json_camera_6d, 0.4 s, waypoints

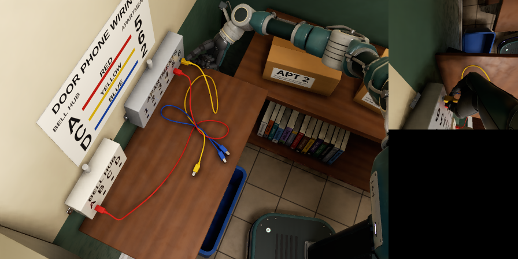R -17 -225 1204, -90 40 -15, 8 50 86, 2, tips 13 35 124, 17 58 126, 6 45 62, -10 43 56, -22 42 51. Base. Camera 1112, -1 -41 -91
{"arm": {"position": [-0.017, -0.225, 1.204], "rotation": [-0.420, -0.768, 0.484, 0.079, 0.501, 0.862], "gripper": 0.002, "thumb": [0.013, 0.035, 0.124], "index": [0.017, 0.058, 0.126], "middle": [0.006, 0.045, 0.062], "ring": [-0.010, 0.043, 0.056], "little": [-0.022, 0.042, 0.051]}, "base": [0.000, 0.000, 0.000]}

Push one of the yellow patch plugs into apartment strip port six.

{"arm": {"position": [-0.019, -0.226, 1.203], "rotation": [-0.418, -0.770, 0.482, 0.075, 0.500, 0.863], "gripper": 0.000, "thumb": [0.017, 0.054, 0.117], "index": [0.020, 0.038, 0.117], "middle": [0.006, 0.045, 0.062], "ring": [-0.010, 0.041, 0.057], "little": [-0.022, 0.042, 0.051]}, "base": [0.000, 0.000, 0.001]}
